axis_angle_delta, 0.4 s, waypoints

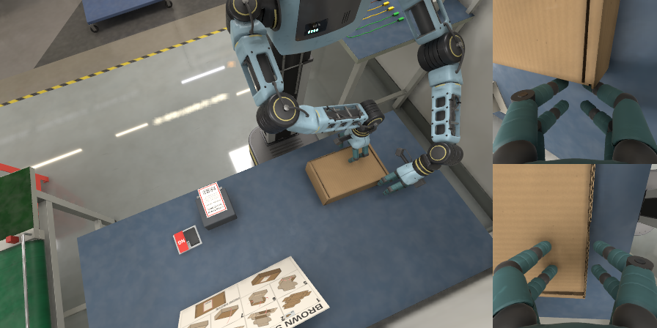R 388 36 890, 5 0 -100, -100 1 -5, 53, tips 19 -38 131, 19 31 131, -19 31 130, -19 -33 130. L 560 93 864, -1 -47 -88, 1 88 -47, 16, tips 19 16 131, 19 -16 131, -19 -16 131, -19 16 131. Base. Camera 684 -427 1811, -39 8 -92, 36 93 -7

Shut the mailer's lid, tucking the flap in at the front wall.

right position: -0.1 0.0 -0.2; rotation: -0.19 0.90 -0.39 1.0; gripper: 6.1; thumb: 0.0 -0.2 0.0; index: 0.0 0.7 0.0; middle: 0.0 0.7 0.0; ring: 0.0 -0.5 0.0
left position: 0.0 0.0 0.0; gripper: 1.6; thumb: 0.0 0.0 0.0; index: 0.0 0.0 0.0; middle: 0.0 0.0 0.0; ring: 0.0 -0.1 0.0
base: 0.0 0.0 0.0
